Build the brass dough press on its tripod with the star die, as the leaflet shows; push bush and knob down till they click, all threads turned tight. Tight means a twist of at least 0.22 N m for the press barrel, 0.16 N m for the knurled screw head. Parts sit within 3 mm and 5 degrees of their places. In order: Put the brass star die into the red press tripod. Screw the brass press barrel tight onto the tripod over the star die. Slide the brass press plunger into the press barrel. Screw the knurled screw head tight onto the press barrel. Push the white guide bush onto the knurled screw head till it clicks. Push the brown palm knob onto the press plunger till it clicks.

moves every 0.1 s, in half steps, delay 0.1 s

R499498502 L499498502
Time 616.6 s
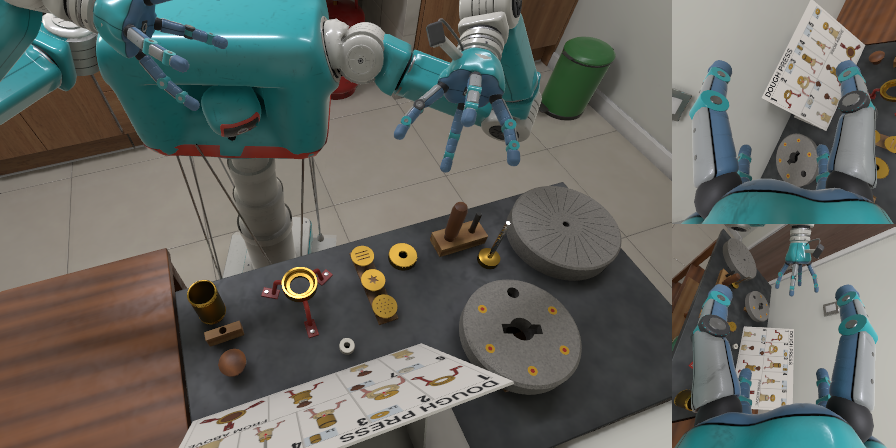C554 R458578376592532478491464407126t500427623i572500623m500572623r428500623e354603367 L541595351472540413404496529126t500573623i573500623m500427623r427500623e587635417

B499500504
B496500516
B493500533
R502496508 L504496509 B491500547
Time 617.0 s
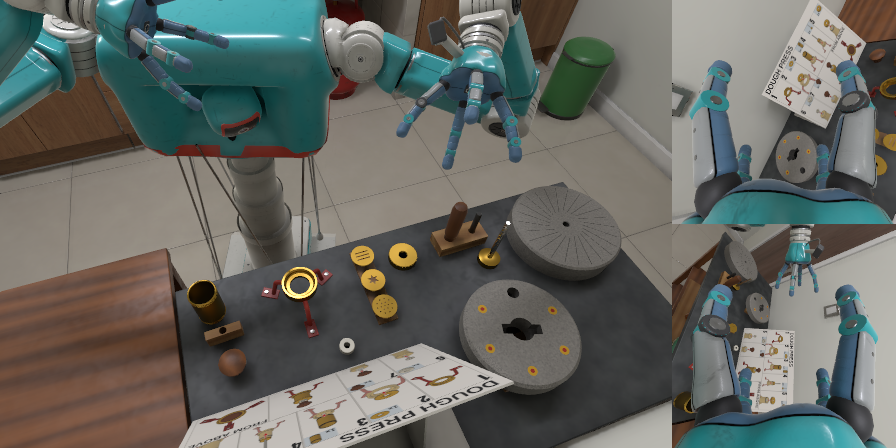C554 R460578378593532482495464407126t500427623i572500623m500572623r428500623e357603365 L544595357476540411403496524126t500573623i573500623m500427623r427500623e588635425

R504496505 B488502558
L503498499 B486503568
B485504576
B485506579
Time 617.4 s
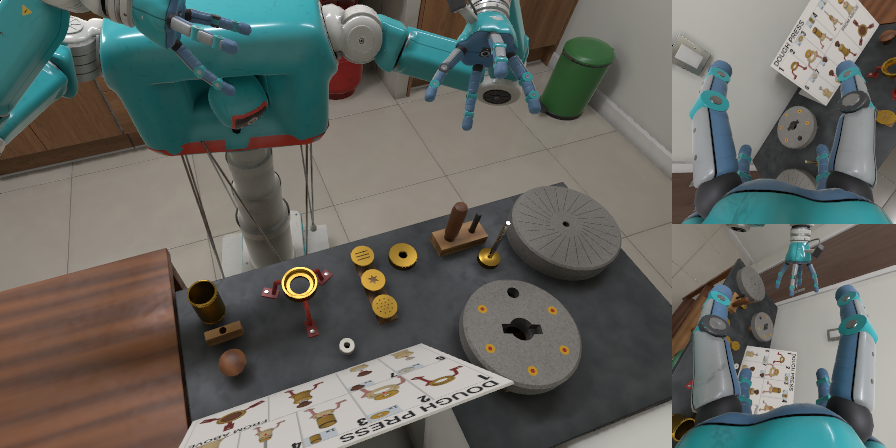C554 R471578387595532498510464407126t500427623i572500623m500572623r428500623e371603357 L557595380491540409400496508126t500573623i573500623m500427623r427500623e589636454

L499498502 B486507579
B487509576
B489511563
L498498499 B492512549
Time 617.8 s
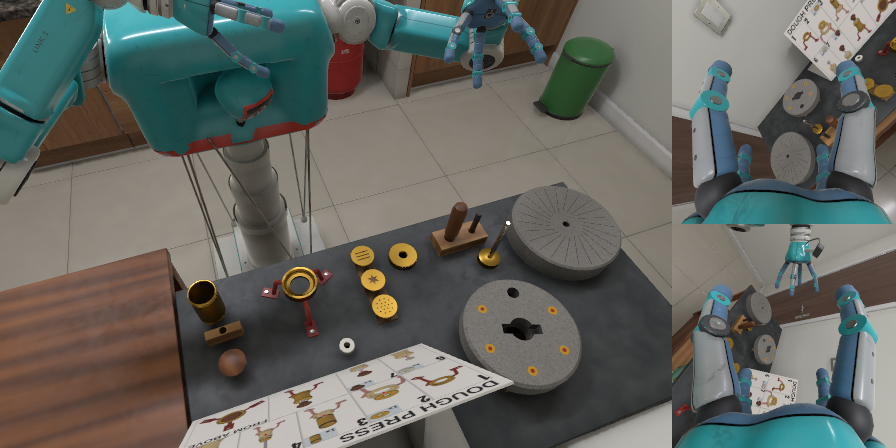C554 R479578397594532512524464410126t500427623i572500623m500572623r428500623e383603352 L565595403505540408400496493126t500573623i573500623m500427623r427500623e586636478

L499498497 B495514531
B503515516
R498498499 L499498497 B517516507
R502500497 L502500497 B533515490
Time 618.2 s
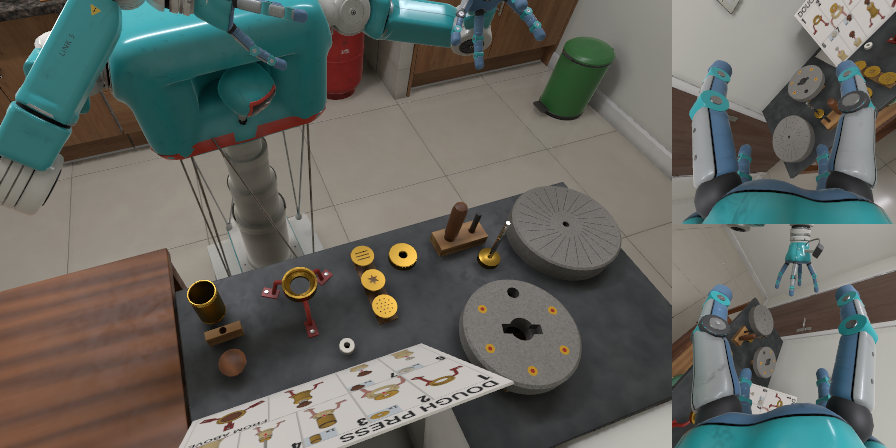C554 R486577400592532523534463413126t500427623i572500623m500572623r428500623e398603344 L571595416515539409402496482126t500573623i573500623m500427623r427500623e583635495

L503502488 B543513478
B548512477
R498496503 L499496502 B546512477
B536511477
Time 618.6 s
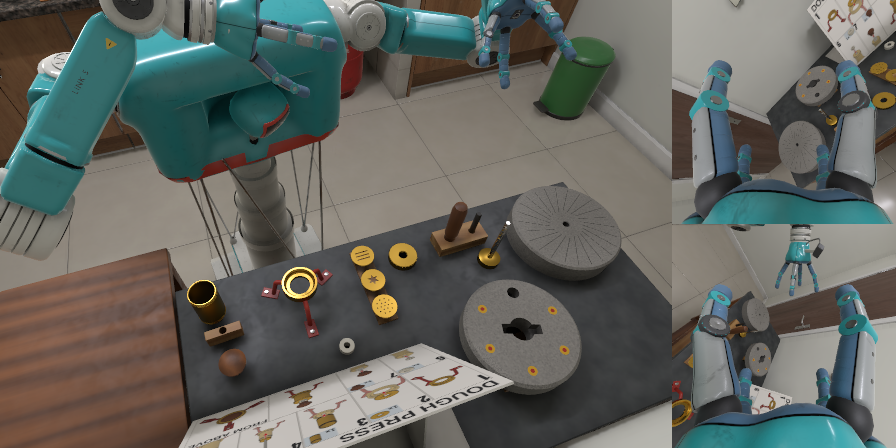C554 R495578381592532523534464413126t500427623i572500623m500572623r428500623e406603326 L580596397515540410402496482126t500573623i573500623m500427623r427500623e591635478

B521511477
hold
hold
hold
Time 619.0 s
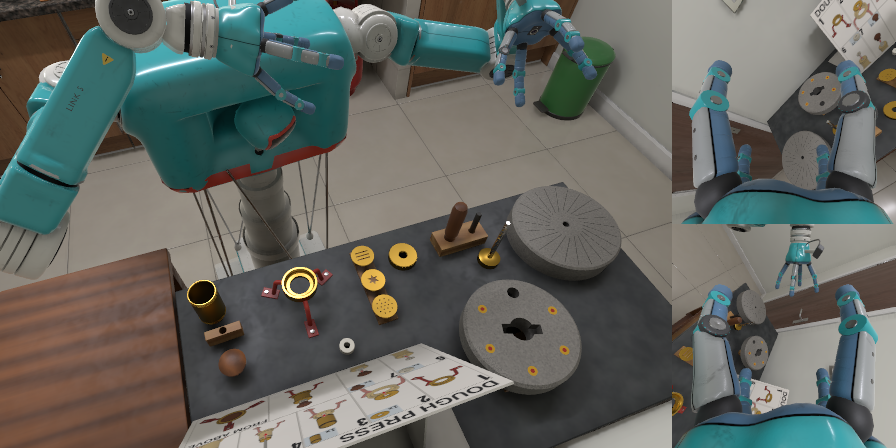C554 R495578375593532520531464412126t500427623i572500623m500572623r428500623e405603324 L580595388512540409401496485126t500573623i573500623m500427623r427500623e594635469

hold
hold
hold
hold
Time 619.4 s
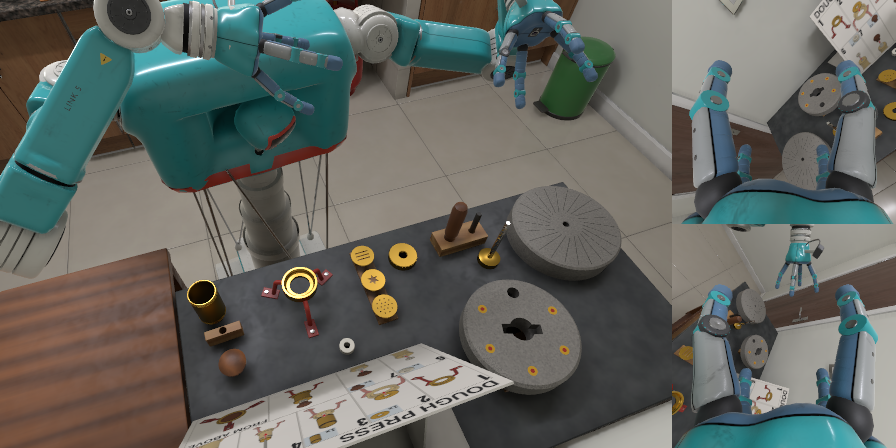C554 R495578375593532519531464412126t500427623i572500623m500572623r428500623e404603324 L580595387512540409401496486126t500573623i573500623m500427623r427500623e595635467

hold
L499498502
Rt500501500i499500500m500499500r501500500 L499498502t500499500i499500500m500501500r501500500 B500500500
R491506492487498501500t500509500i491500500m500491500r509500500 L490510496504500498500t500491500i491500500m500509500r509500500
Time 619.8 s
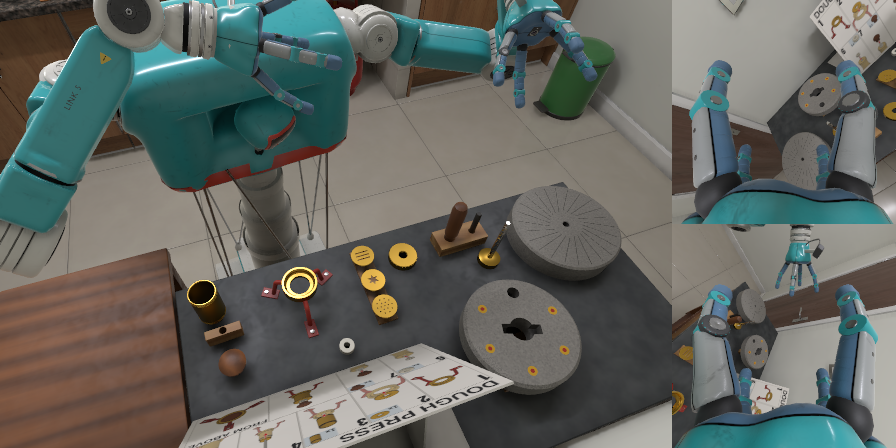C554 R495578375593532519530464412126t500428623i572500623m500572623r428500623e404603324 L580595388511540409401496486126t500573623i573500623m500427623r427500623e595635467

R476522478469492504500t500512500i488500500m500488500r512500500 L475528487511500493500t500488500i488500500m500512500r512500500
R460538458446486511500t500511500i489500500m500489500r511500500 L456548472525500487500t500489500i489500500m500511500r511500500
R450548448425480519500t500508499i490500499m500490499r510500499 L441568463538500481500t500492500i489500500m500511500r511500500
R452548451424478523500t500506500i489500500m500489500r511500500 L441570466542502482500t500494500i489500500m500511500r511500500
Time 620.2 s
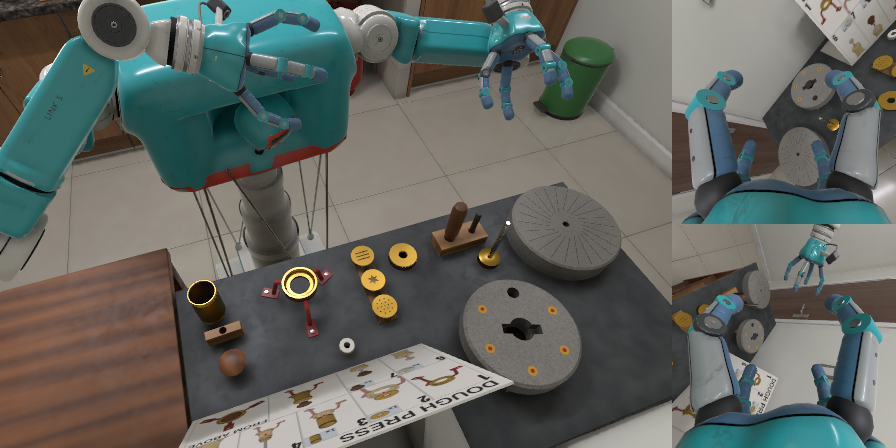C554 R488584368589543515539442429107t500440623i560500624m500560624r440500624e397603323 L574604383515551415401505486108t500560623i561500623m500439623r439500623e596631468

R462536462436480524500t500505500i489500500m500489500r511500500 L451560472537504486500t500495500i489500500m500511500r511500500e509412475
R472528469446480523500t500506500i488500500m500488500r512500500e487488501 L458552476534504491500t500495500i489500500m500511500r511500500e506436452
R474528470446480523500t500507500i489500500m500489500r511500500e483484501 L459552475533504492500t500494500i489500500m500511500r511500500e502462426
R467534465437474529500t500508500i490500500m500490500r510500500e487486501 L449562468536508492500t500492500i489500500m500511500r511500500e502494391
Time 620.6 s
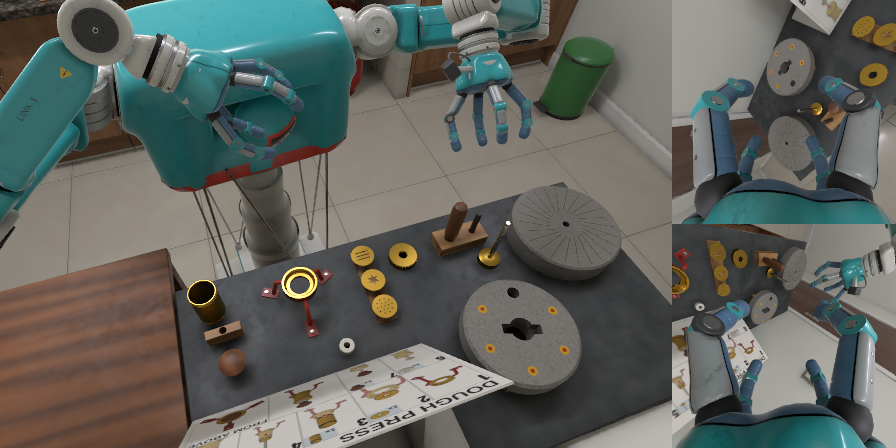C554 R480594359577563501562426474084t500448623i546500623m500546623r454500623e389599323 L562619376520572434402520492086t500553624i546500624m500454624r454500624e598610458

R461538461428466535500t500508500i495500500m500495500r505500500e486472508 L438574464538514493500t500492500i489500500m500511500r511500500
R463540458427460542500t500508500i496500500m500496500r504500500 L436582460528518494500t500491500i495500500m500505500r505500500
R461542457426456546500t500508500 L434586459518520497500t500492500i495500500m500505500r505500500
R458542457429452550500t500502500i492500499m500492499r508500499 L431586459513522501500t500493500i499500500m500501500r501500500
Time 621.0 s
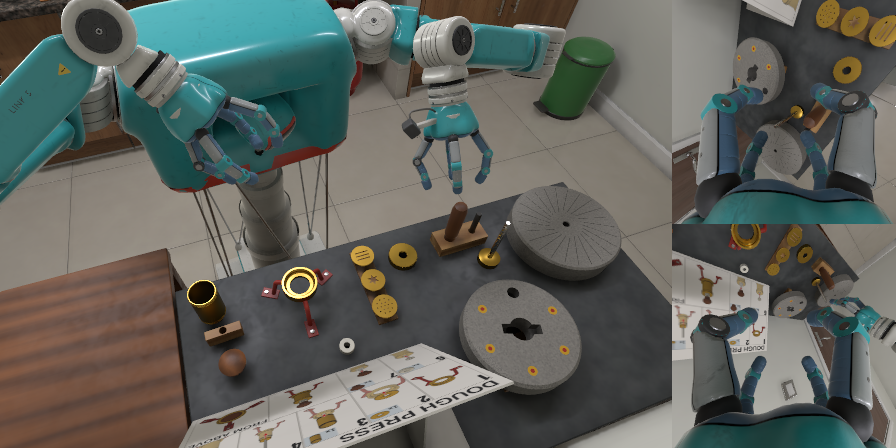C554 R471604349557580482580449531069t500458623i540500623m500540623r460500623e386594325 L548638368516584449403524509067t500542624i538500624m500462624r462500624e595618433

R457544456432446549500t500511498i480500495m500480495r520500495 L431586459515524502500t500493499i486500497m500514497r514500497
R454548453437438548500t500504499i495500499m500495499r505500499 L430586457531524507500t500497500i498500500m500502500r502500500
R450552448445432546500t500501500i505500501m500505501r495500501 L430584454547522511500t500492498i490500497m500510497r510500497e452524411
R446554443451428545500i511500502m500511502r489500502 L432582455556518509500t500498500i505500501m500495501r495500501e445500407
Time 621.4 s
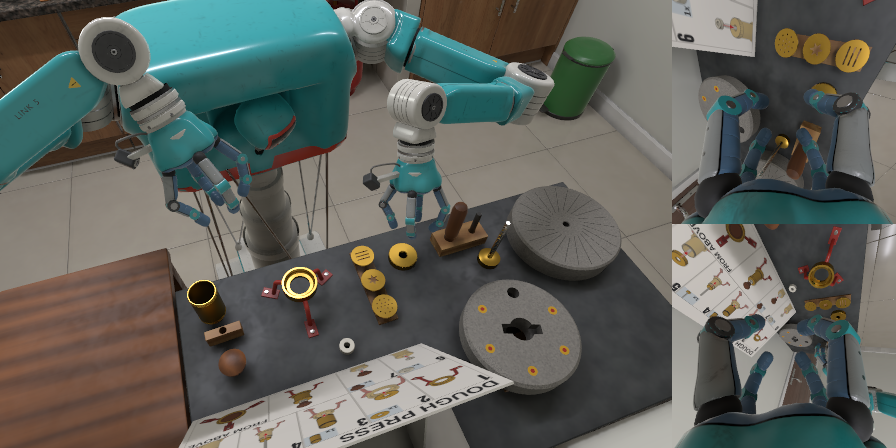C554 R460615338540585465563502577054t500464622i531500622m500531622r469500622e379595325 L532658358504595468406515530054t500536623i531500623m500469623r469500623e587628415

R445558440453424546500 L437578458555516506500e436508410
R445560440456424548500 L449562468540514504500e440518430
R442562438458424549500 L463544477525510501500
R440562437459426550500 L481522488
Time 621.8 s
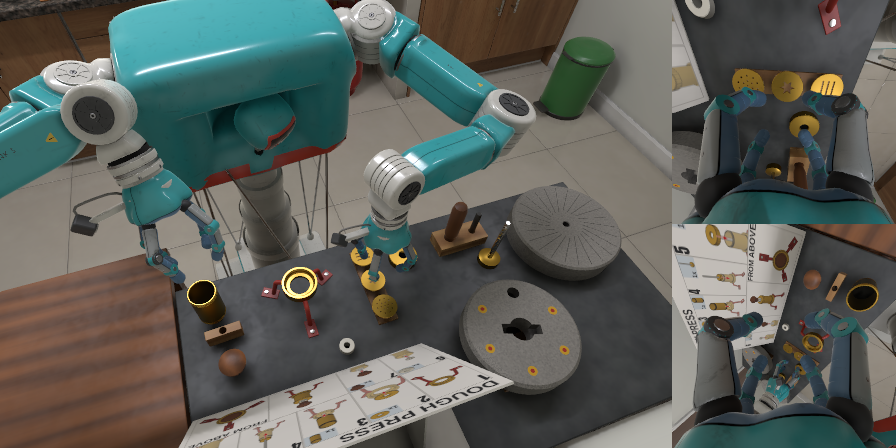C554 R448629324532585457505543590063t500461623i538500623m500538623r462500623e364603328 L521672352500600499409501542056t500535623i535500623m500465623r465500623e574630400

R439562439464432550500
R449550449473446540500
R464536463482462529500
R479518480490480515500 L499496502500500500500
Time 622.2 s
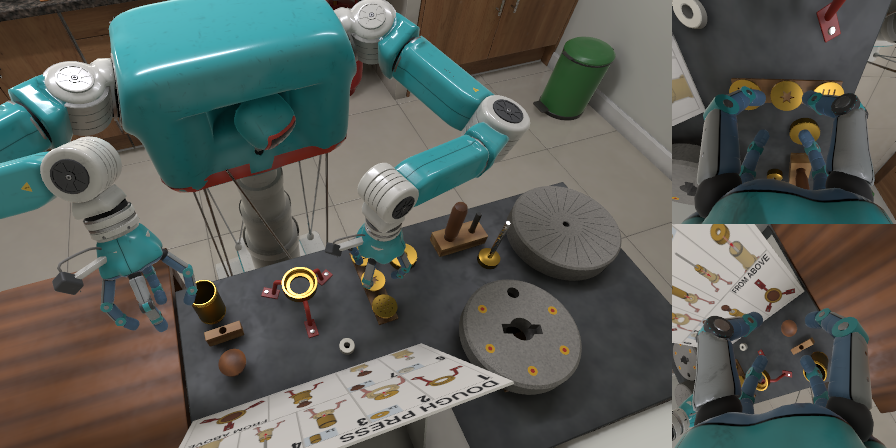C554 R437640312525584452456554572064t500461623i538500623m500538623r462500623e352606333 L520673351500600500410500543056t500535623i535500623m500465623r465500623e574630399

R494504494
hold
hold
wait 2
R501494503
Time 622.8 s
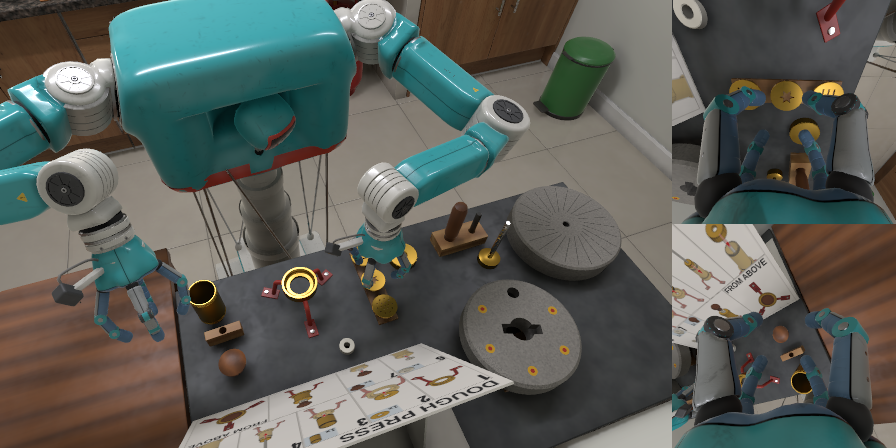C554 R436641311525584451453554570064t500461623i538500623m500538623r462500623e351606333 L520673351500600500410500543056t500535623i535500623m500465623r465500623e574630399

R500494504 L499496502
hold
R499496502
L499496502
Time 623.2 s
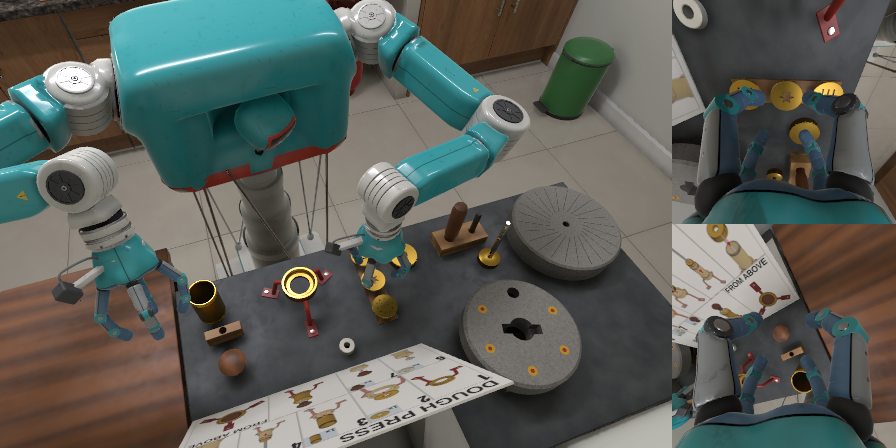C554 R436641312525584451453554570064t500461623i538500623m500538623r462500623e352606333 L520673351500600500410500543056t500535623i535500623m500465623r465500623e573630399

hold
L500506504
L499526506
L497540505
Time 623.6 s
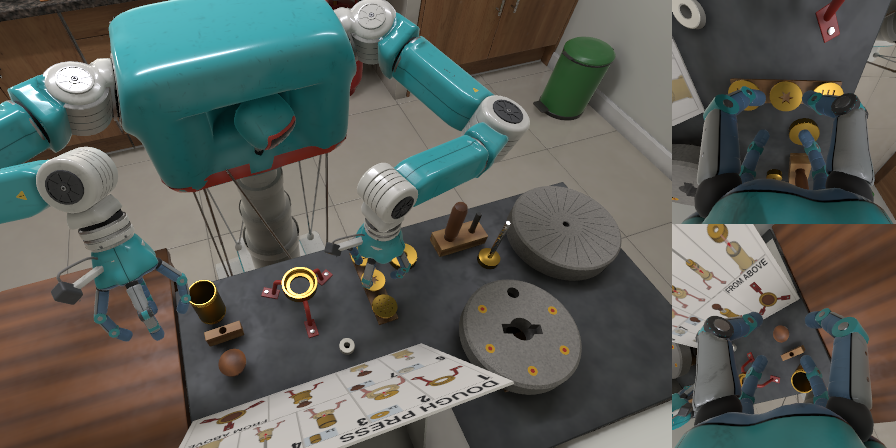C554 R436641312525584451453554570064t500461623i538500623m500538623r462500623e352606333 L520676352500600500410500543056t500535623i535500623m500465623r465500623e574632400

L496542502
L499538502
L499530502
L501518503
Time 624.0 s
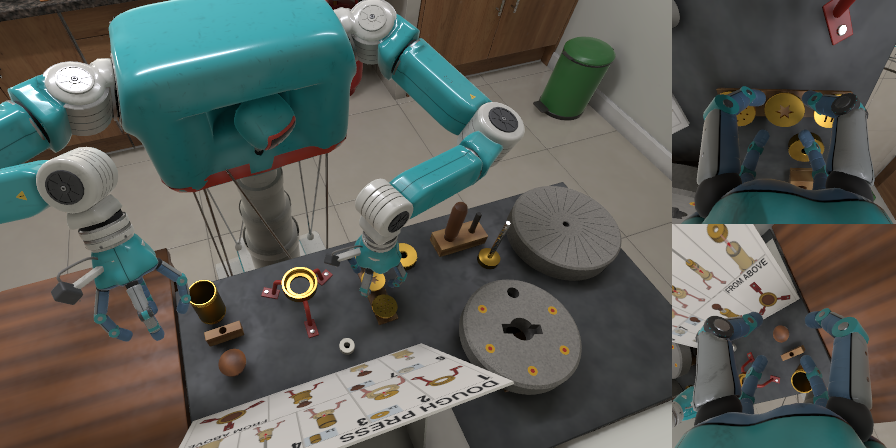C554 R436641312525584451453554570064t500461623i538500623m500538623r462500623e352606333 L520684352500600500410500543056t500535623i535500623m500465623r465500623e573635401

hold
hold
hold
Lt500498499i496500499m500504499r504500499
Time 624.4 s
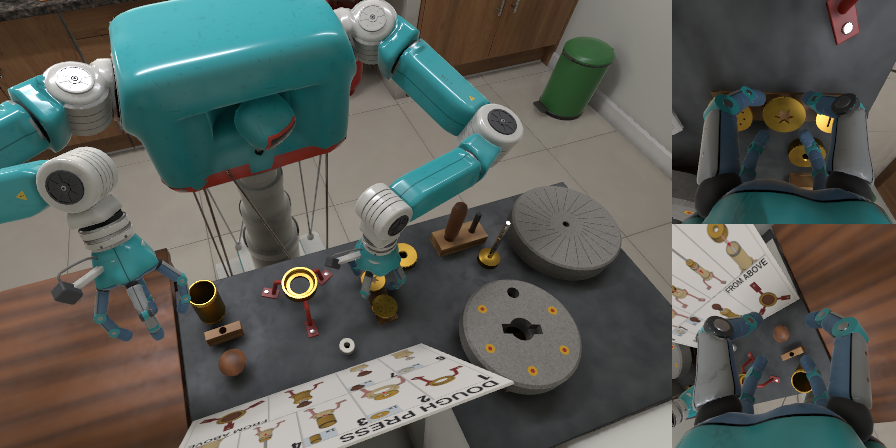C554 R436641312525584451453554570064t500461623i538500623m500538623r462500623e352606333 L520685352500600500410500543056t500535623i535500623m500465623r465500623e573636401

L497496501t500494499i490500498m500510498r510500498
Lt500493500i492500500m500508500r508500500
Lt500490501i489500501m500511501r511500501
Lt500490501i490500501m500510501r510500501
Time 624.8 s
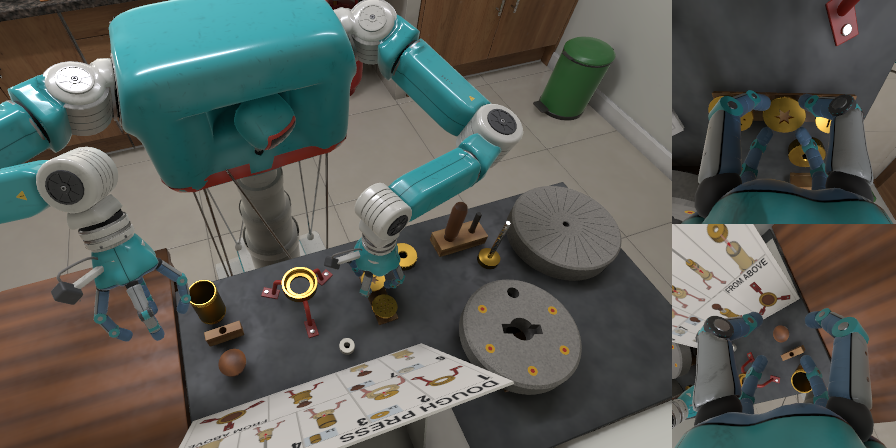C554 R436641312525584451453554570064t500461623i538500623m500538623r462500623e352606333 L520685352500600500410500543042t500528623i527500623m500473623r472500623e573636401

Lt500499500i499500500m500501500r501500500
L502500501502500501500t500496498i492500497m500508497r508500497
Lt500492497i486500495m500513495r514500495
L499502502t500491497i485500495m500515495r516500495
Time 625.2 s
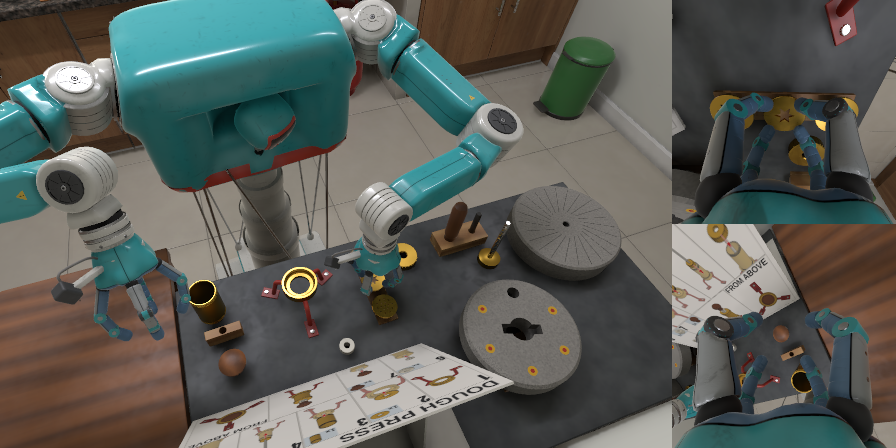C554 R436641312525584451453554570064t500461623i538500623m500538623r462500623e352606333 L520685352500600500410500543035t500524623i525500623m500476623r474500624e573636401

Lt500490497i484500494m500516494r517500494
Li483500493m500517493r518500493
hold
hold
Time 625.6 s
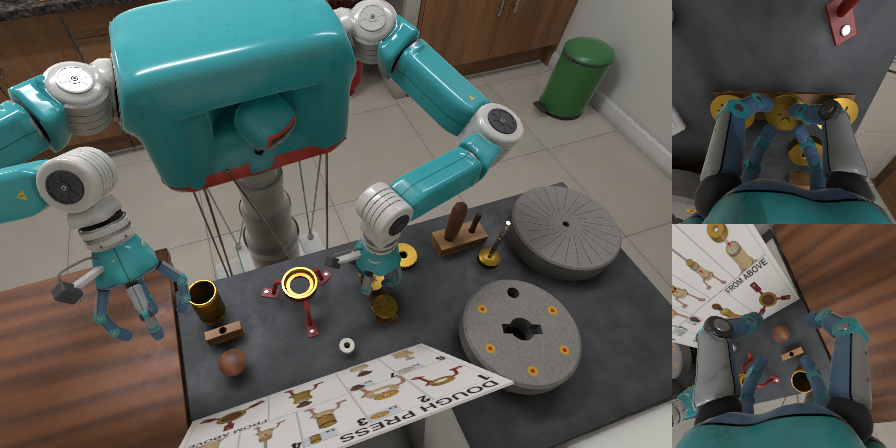C554 R436641312525584451453554570064t500461623i538500623m500538623r462500623e352606333 L520685352500600500410500543024t500515620i524500624m500477623r475500624e573636401

hold
L499486502
L494466501
L488462500m500506498
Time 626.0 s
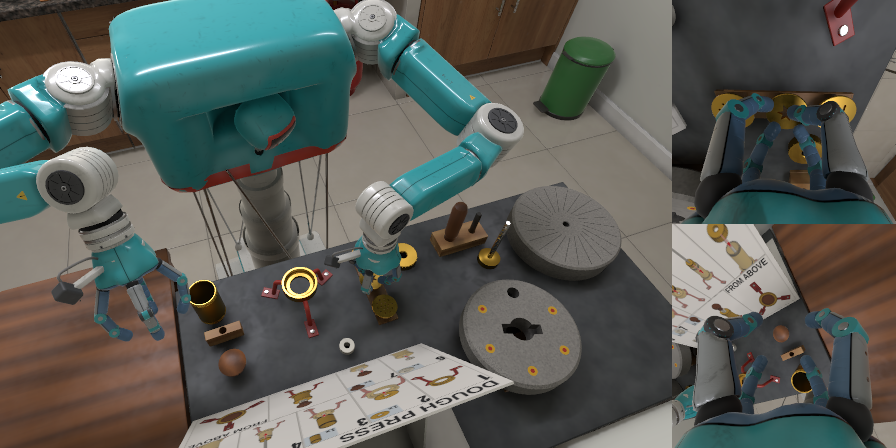C554 R436641312525584451453554570064t500461623i538500623m500538623r462500623e352606333 L519681352500600500410500543011t500514620i524500624m500490618r475500624e573634400

Lm500501500
hold
L499498502
hold
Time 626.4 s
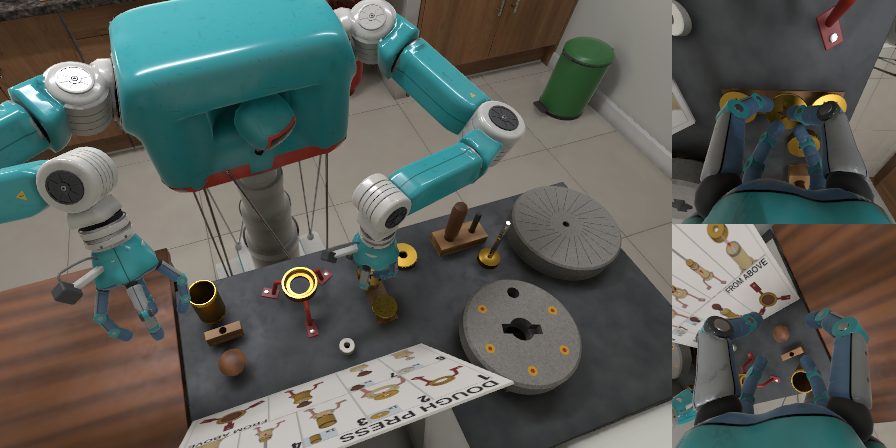C554 R436641312525584451453554570064t500461623i538500623m500538623r462500623e352606333 L518679352500600500410500543009t500514620i524500624m500491618r475500624e572633399

L499496502
hold
hold
hold
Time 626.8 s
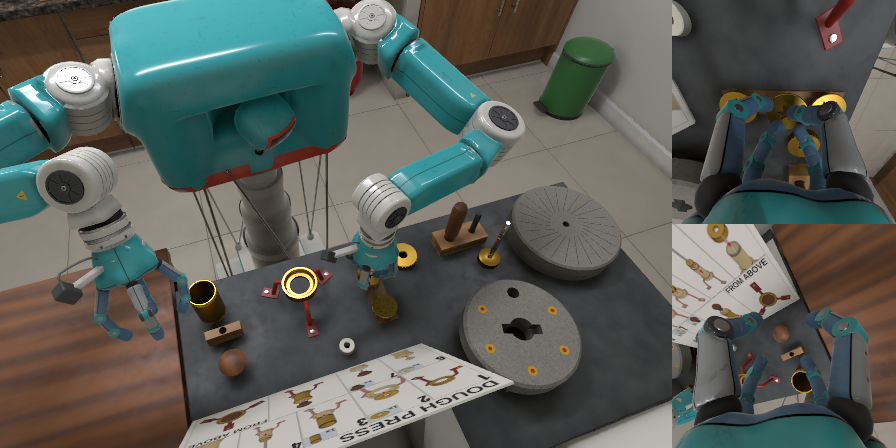C554 R436641312525584451453554570064t500461623i538500623m500538623r462500623e352606333 L518679352500600500410500543009t500514620i524500624m500491618r475500624e572633399

hold
hold
hold
hold
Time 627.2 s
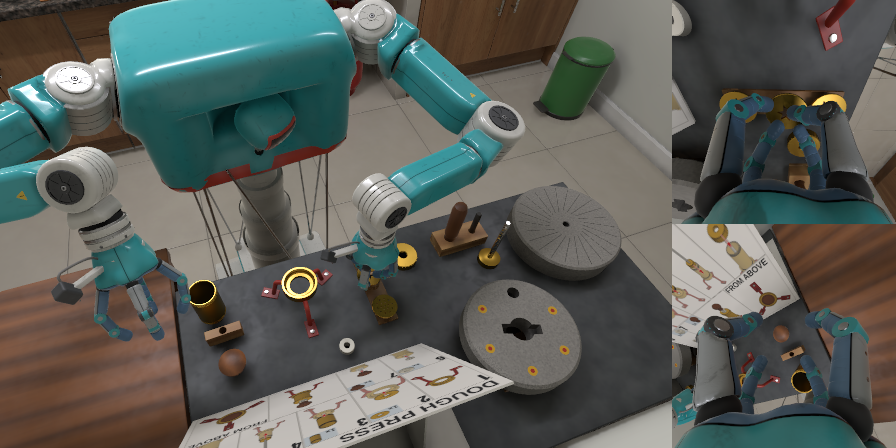C554 R436641312525584451453554570064t500461623i538500623m500538623r462500623e352606333 L518679352500600500410500543009t500514620i524500624m500491618r475500624e572633399

hold
hold
hold
hold
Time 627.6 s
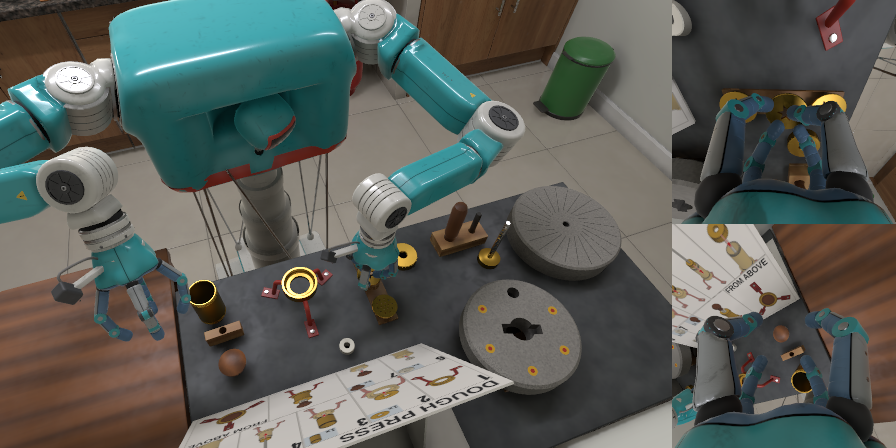C554 R436641312525584451453554570064t500461623i538500623m500538623r462500623e352606333 L518679352500600500410500543009t500514620i524500624m500491618r475500624e572633399

hold
hold
hold
hold
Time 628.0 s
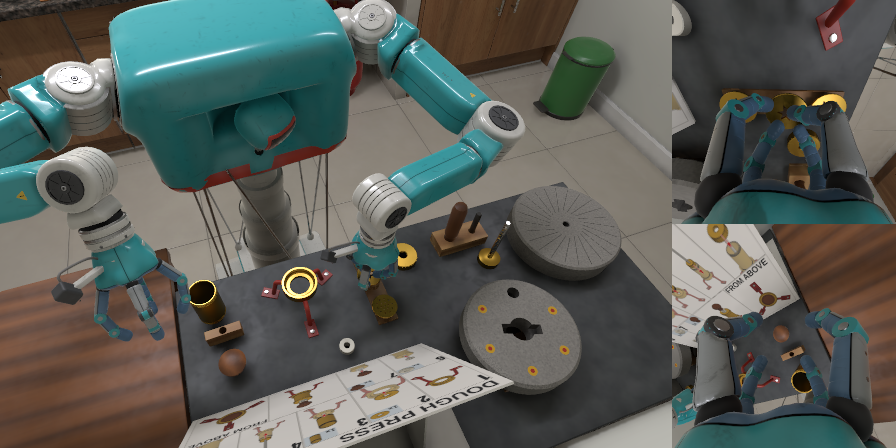C554 R436641312525584451453554570064t500461623i538500623m500538623r462500623e352606333 L518679352500600500410500543009t500514620i524500624m500491618r475500624e572633399

hold
hold
hold
hold
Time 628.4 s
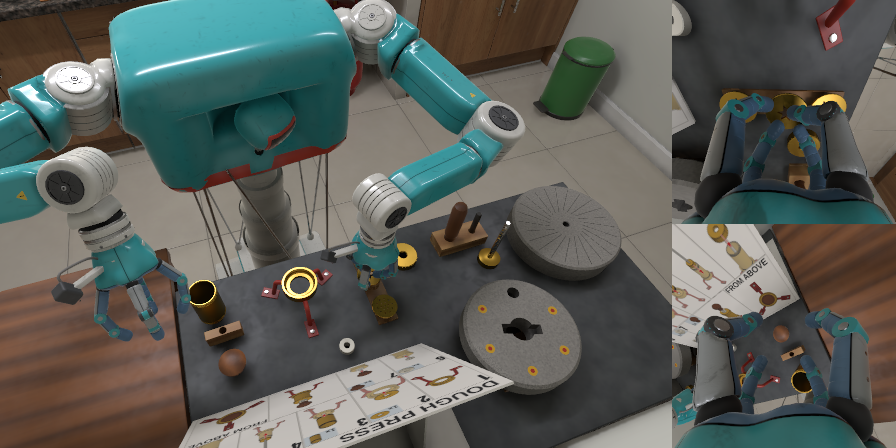C554 R436641312525584451453554570064t500461623i538500623m500538623r462500623e352606333 L518679352500600500410500543009t500514620i524500624m500491618r475500624e572633399

hold
L507510500
L513520499
L510520499
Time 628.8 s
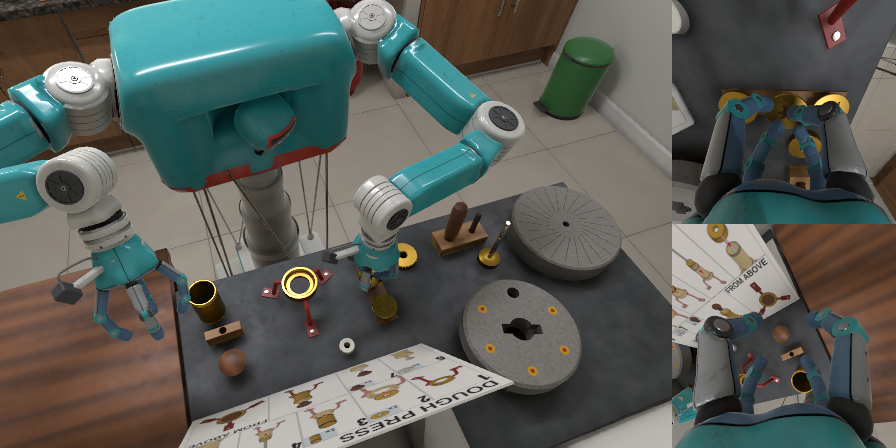C554 R436641312525584451453554570064t500461623i538500623m500538623r462500623e352606333 L520682351500600501410500543009t500514620i524500624m500491618r475500624e573634400

L503514502r517500493
L501508503t500505501i490500495m500493502r511500495
L499500502t500514503i502500499m500482505r499500498
Lt500520503i510500499m500475505r491500499
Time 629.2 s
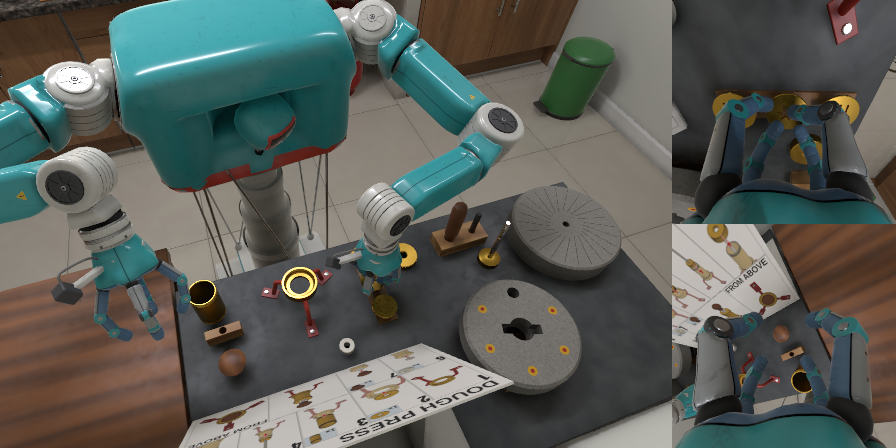C554 R436641312525584451453554570064t500461623i538500623m500538623r462500623e352606333 L520684351500600501410500543020t500519621i525500623m500486620r475500624e573635401

Li511500500r489500500
Lt500510501i510500500m500487501r490500500
Li505500500r495500500
hold
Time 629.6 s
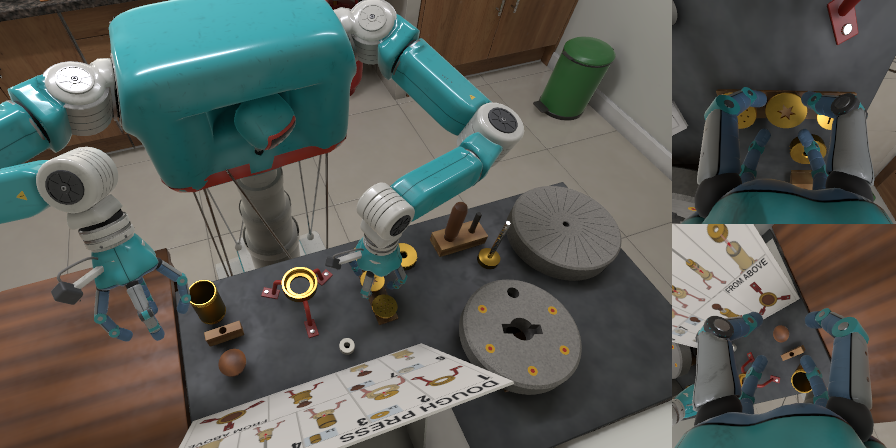C554 R436641312525584451453554570064t500461623i538500623m500538623r462500623e352606333 L520684351500600500410500543056t500535623i535500623m500466623r465500623e573635401

L499500502
L498506503
L499510506
L500506504
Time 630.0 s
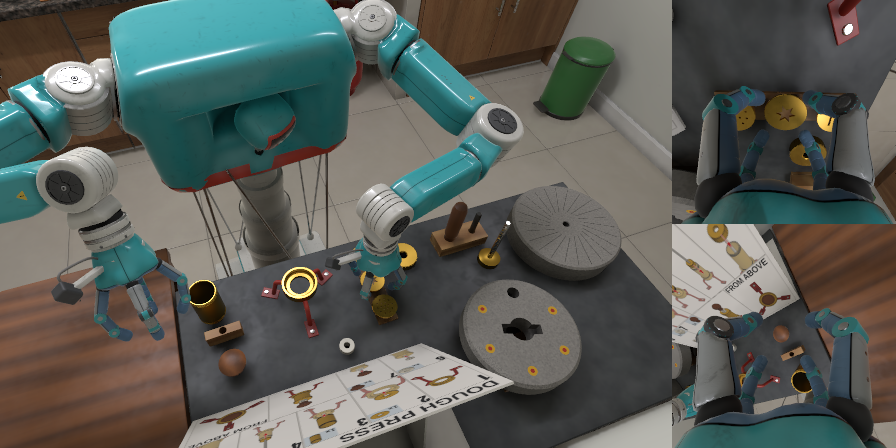C554 R436641312525584451453554570064t500461623i538500623m500538623r462500623e352606333 L520685352500600501410500543057t500535623i536500623m500465623r465500623e573636401

L499500502
hold
hold
hold
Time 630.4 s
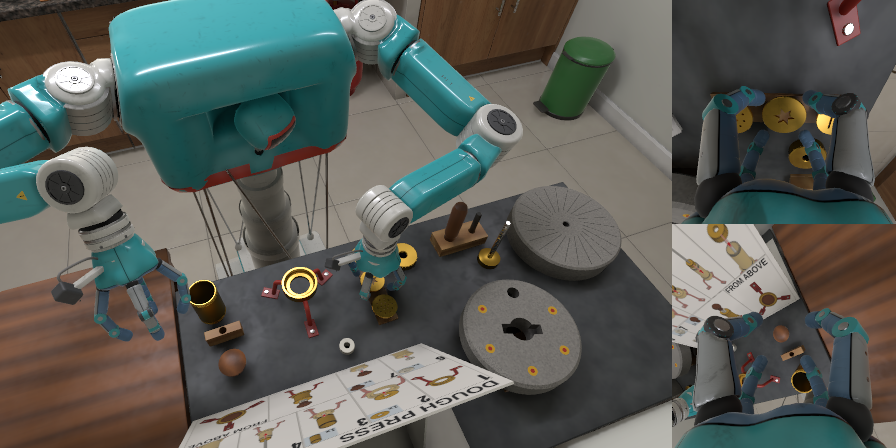C554 R436641312525584451453554570064t500461623i538500623m500538623r462500623e352606333 L520686352500600501410500543057t500535623i536500623m500465623r465500623e573636401

L497496501t500496499i494500499m500506499r506500499
Lt500497500i497500500m500503500r503500500
Lt500489500i489500500m500511500r511500500
Lt500489501i489500501m500511501r511500501
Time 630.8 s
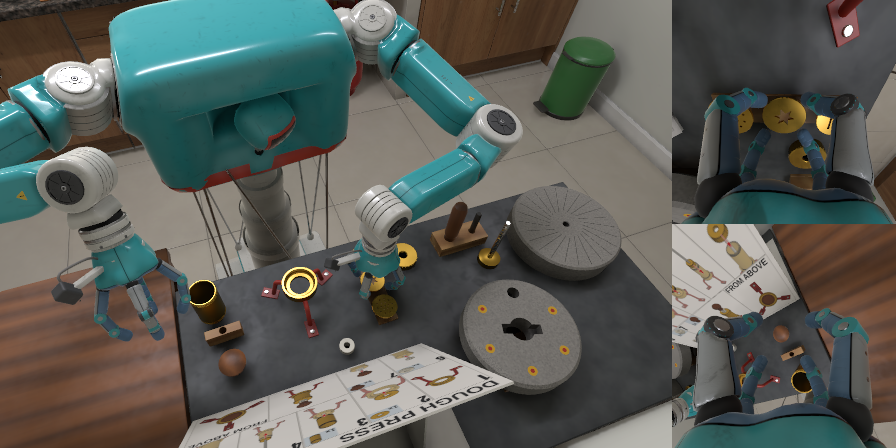C554 R436641312525584451453554570064t500461623i538500623m500538623r462500623e352606333 L520686352500600500410500543049t500531623i531500623m500469623r469500623e573636401

Lt500488500i489500500m500511500r511500500
Lt500498499i497500499m500503499r503500499
L500502500t500495497i492500496m500508496r508500496
Lm500509496r509500496
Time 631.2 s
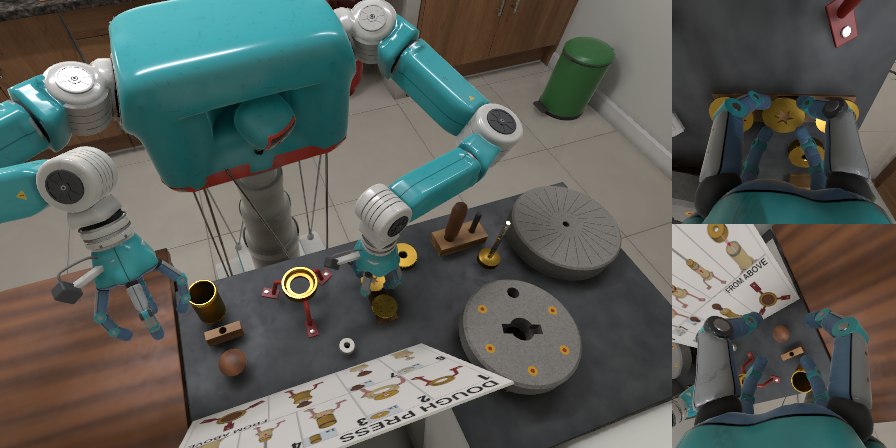C554 R436641312525584451453554570064t500461623i538500623m500538623r462500623e352606333 L520685352500600500410500543043t500528624i528500624m500472624r472500624e573636401

hold
Lt500495498i494500498m500507497r508500497
hold
hold
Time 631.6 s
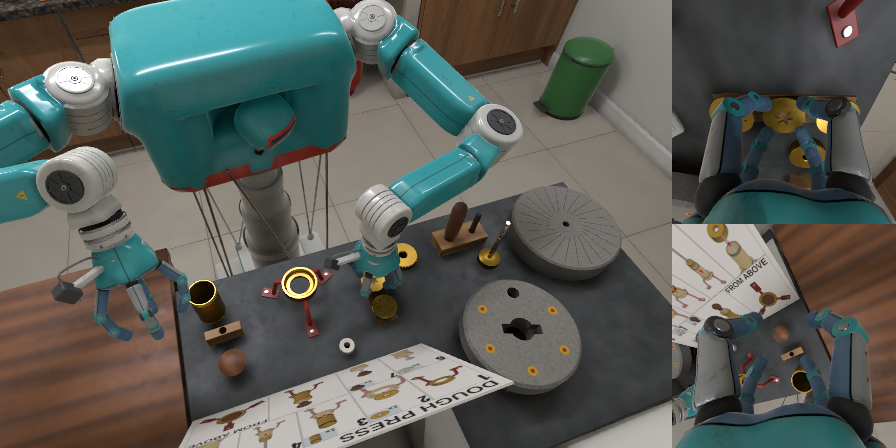C554 R436641312525584451453554570064t500461623i538500623m500538623r462500623e352606333 L519685352500600500410500543039t500526623i526500622m500474622r474500622e573636401

L499486502
L494468501t500496499i493500498m500507498r508500498
L472442496t500496499i491500497m500508498r509500497
L444424491t500496499i490500497m500508498r510500497e468452457
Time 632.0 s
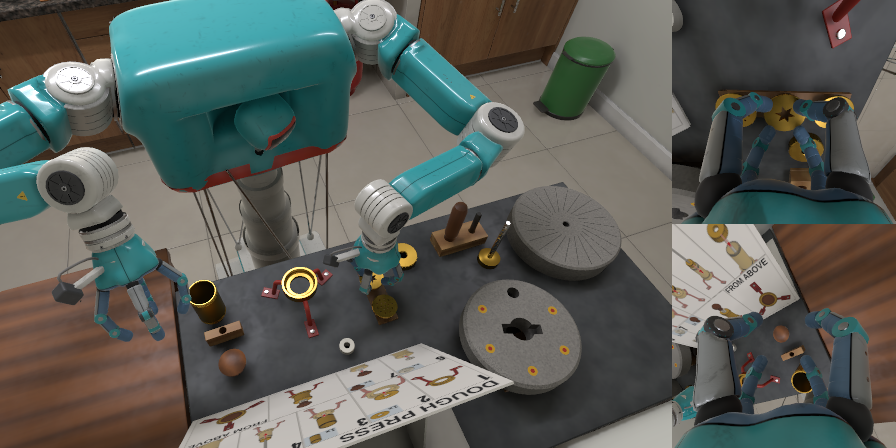C554 R436641311525584451453554570064t500461623i538500623m500538623r462500623e352606333 L519681351500600501410500543031t500522621i524500622m500478621r477500622e573635400

L422422485t500495498i491500497m500508498r509500497e452440444
L444450488t500504502i506500503m500494503r494500503
L478482498t500497503i499500504m500501504r497500504
Lt500495503i502500504m500498504r498500504
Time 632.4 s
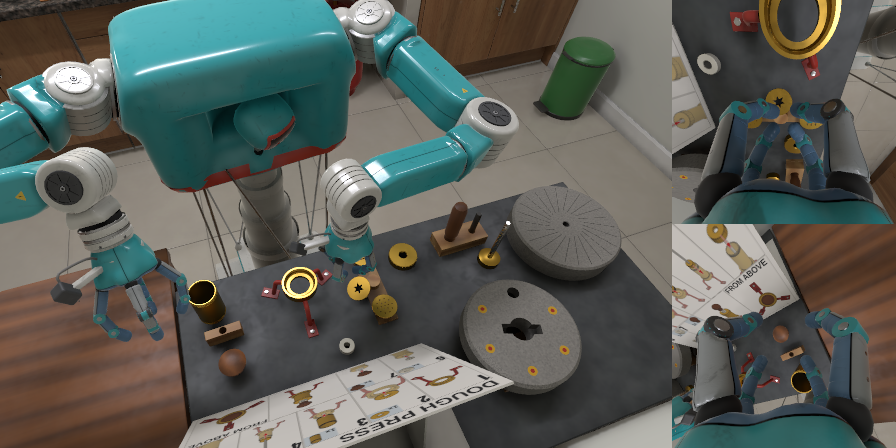C554 R436641311525584451453554570064t500461623i538500623m500538623r462500623e352606333 L506668349500600500410500543026t500520622i519500622m500481622r481500622e565625390

Lt500497501i498500501m500502501
Lt500496500i495500500m500505500r505500500
Lt500499499i498500499m500502499r502500499
L502500501501510498500i500500499m500501499r500500499
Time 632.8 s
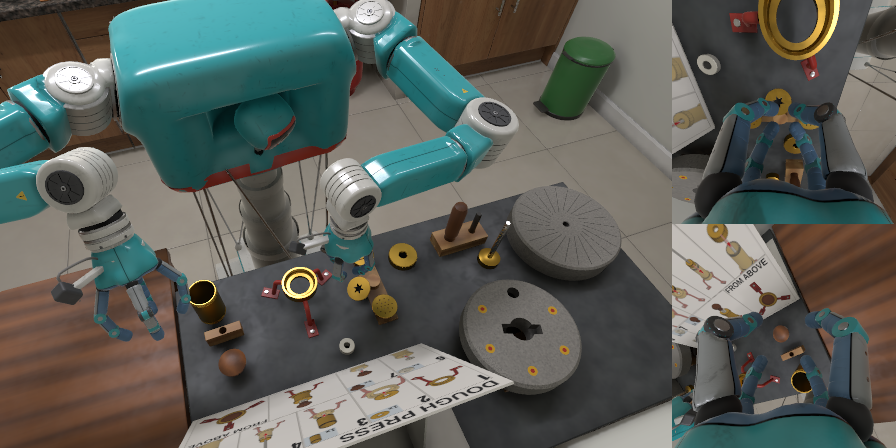C554 R436641312525584451453554570064t500461623i538500623m500538623r462500623e352606333 L506668349500600500410500543017t500515623i516500623m500484623r484500623e565625390

L504508500503530495500t500508500i508500500m500492500r492500500
L507514500505544492500t500517501i516500501m500484501r485500501
L508514498508550491500t500519501i518500501m500482501r483500501e493484493
L508512498510552492500t500513500i513500500e492472490
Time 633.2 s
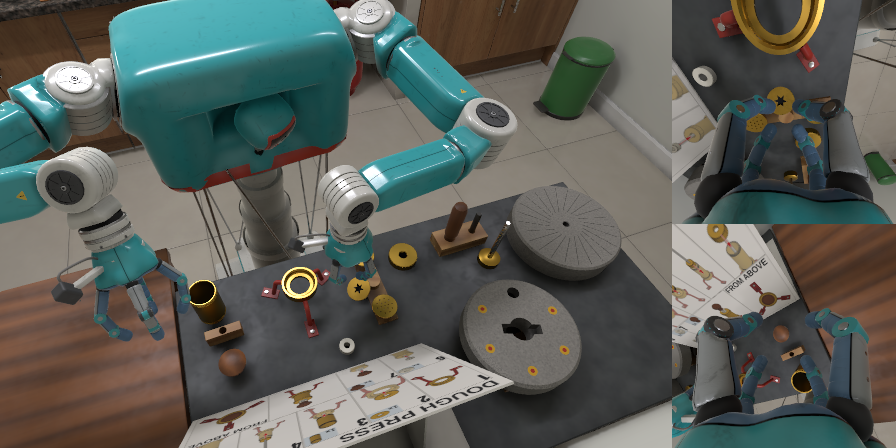C554 R436641311525584451453554570064t500461623i538500623m500538623r462500623e352606333 L508671349506600504426502567043t500529624i527500623m500473623r472500623e563623389

L507510500510552492500e489476488
L507510500511552493500
L506510499511552493500
L504510500513554494500
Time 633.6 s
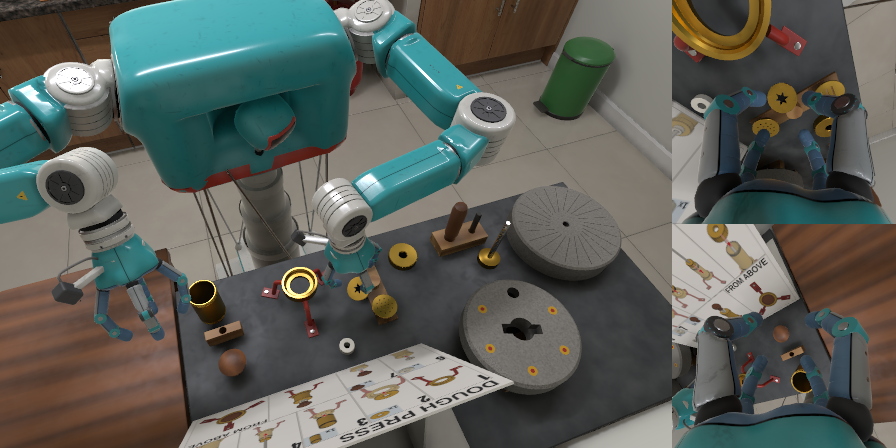C554 R436641312525584451453554570064t500461623i538500623m500538623r462500623e352606333 L510674348514599508457498590056t500534623i534500623m500466624r466500624e561620387

L504510500515552495500
L507510500515552495500e486484492
L507512500515552495500e486480492
L504514500515550498500e485488490
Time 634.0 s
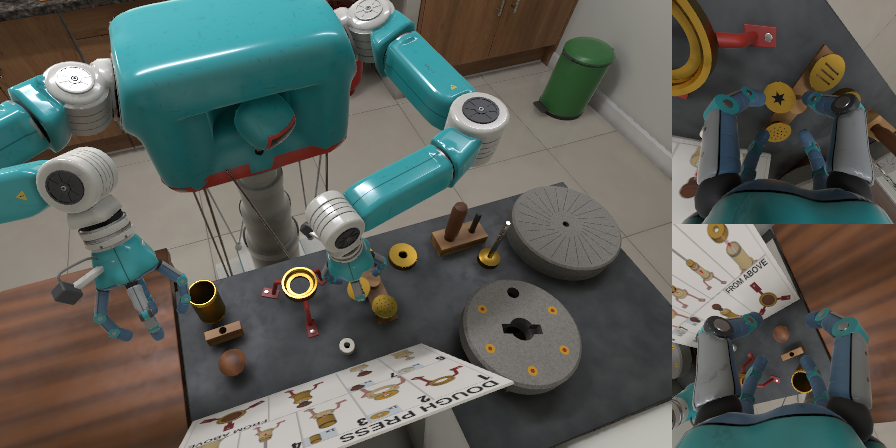C554 R436641311525584451453554570064t500461623i538500623m500538623r462500623e352606333 L511677348522597513495488599056t500535623i534500623m500466624r465500624e557617385

L504518500518548497500
L504520498515538498500
L500526500507520500500
L499526502
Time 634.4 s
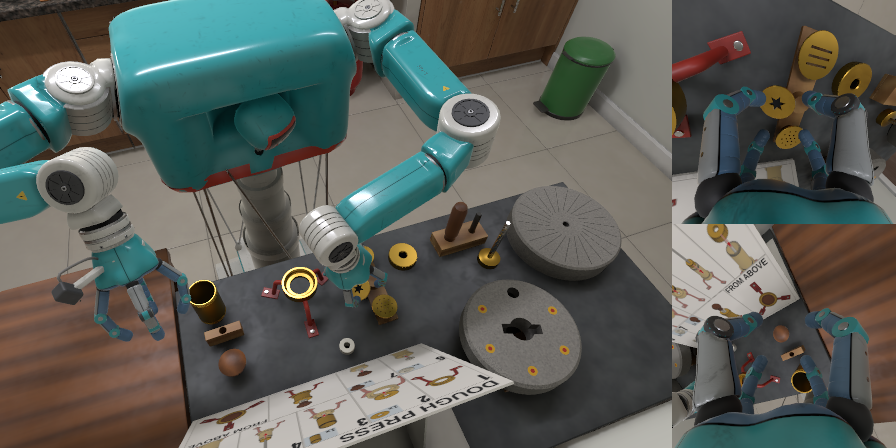C554 R436641312525584451453554570064t500461623i538500623m500538623r462500623e352606333 L512682348526595516521478595056t500535623i534500623m500466624r465500624e554619383

L499522502
L497516501
L496514502
L499510502
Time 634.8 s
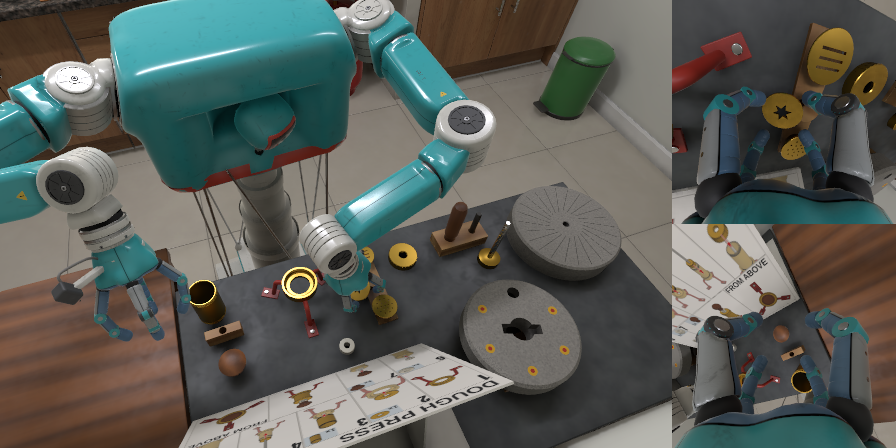C554 R436641312525584451453554570064t500461623i538500623m500538623r462500623e352606333 L512686348526595516522478595056t500535623i534500623m500466624r465500624e554621383

L501504503
hold
L499498502
hold
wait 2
